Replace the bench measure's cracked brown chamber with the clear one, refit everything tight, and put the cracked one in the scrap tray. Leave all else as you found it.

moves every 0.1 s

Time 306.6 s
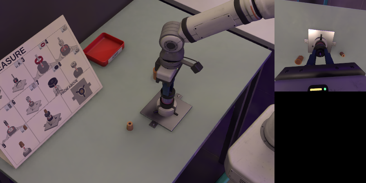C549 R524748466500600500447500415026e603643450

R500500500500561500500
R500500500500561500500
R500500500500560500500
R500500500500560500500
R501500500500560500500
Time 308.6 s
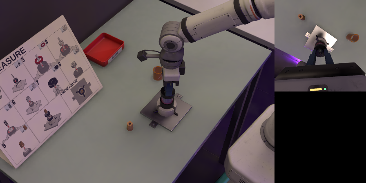C549 R524748466500600500496500600026e603643450

R501499500500500500508
hold
R500499500
R500500500500487500506
R500500500500463500500
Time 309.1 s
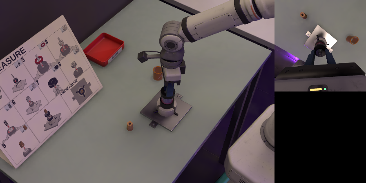C549 R524748466500600500481500598037e603643450

R500500500500446500500
R500500500500441500500
R500500500500440500500
R500500500500440500500
R500500500500440500500
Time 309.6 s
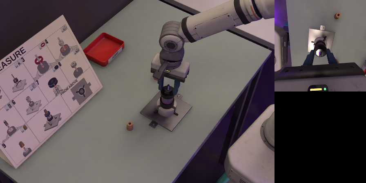C549 R524748466500600500404500528040e603643450

R500500500500440500500
R500499500500440500500
R500499500500440500500
R500500500500440500500
R500500500500440500500
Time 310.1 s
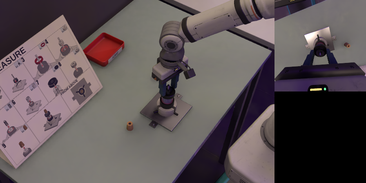C549 R524748466500600500432500427040e603643450

R500500500500440500500
R500500500500440500500
R500500500500440500500
R500500500500440500500
R500500500500440500500
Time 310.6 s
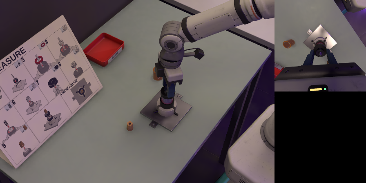C549 R524748466500600500536500407040e603643450

R500500500500439500500
R500499500500439500500
R500499500500440500500
R500500500500440500500
R500500500500440500500
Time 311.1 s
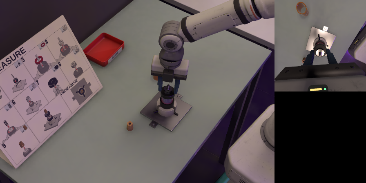C549 R524748466501600500600499491040e603643450

R500500500500440501500
R501500500500440501500
R501500500500440500500
R500499500500440500500
R499500500500453500475
